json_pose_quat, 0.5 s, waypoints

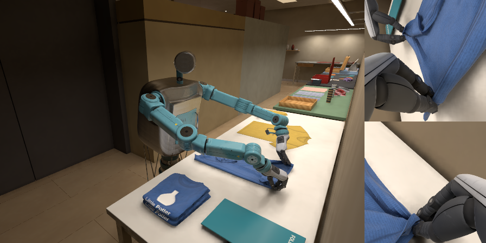R 723 -98 822, -5 25 -97, 94 34 4, 0, tips 14 40 125, 22 50 126, 6 45 124. L 708 130 836, 42 10 -90, -14 99 4, 0, tips 14 -42 126, 22 -51 126, 2 -50 125. Base. Camera 899 -950 1413, -60 73 -34, 77 63 -1
{"right": {"position": [0.723, -0.098, 0.822], "rotation": [0.096, -0.568, -0.813, -0.089], "gripper": 0.000, "thumb": [0.014, 0.040, 0.125], "index": [0.022, 0.050, 0.126], "middle": [0.006, 0.045, 0.124]}, "left": {"position": [0.708, 0.130, 0.836], "rotation": [0.216, -0.063, 0.974, 0.037], "gripper": 0.000, "thumb": [0.014, -0.042, 0.126], "index": [0.022, -0.051, 0.126], "middle": [0.002, -0.050, 0.125]}, "base": [0.000, 0.000, 0.000]}

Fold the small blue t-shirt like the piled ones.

{"right": {"position": [0.724, -0.097, 0.822], "thumb": [0.020, 0.074, 0.108], "index": [0.018, 0.027, 0.113], "middle": [0.005, 0.037, 0.119]}, "left": {"position": [0.707, 0.100, 0.857], "rotation": [0.208, -0.047, 0.972, 0.102], "thumb": [0.019, -0.080, 0.107], "index": [0.018, -0.027, 0.114], "middle": [0.005, -0.040, 0.119]}}
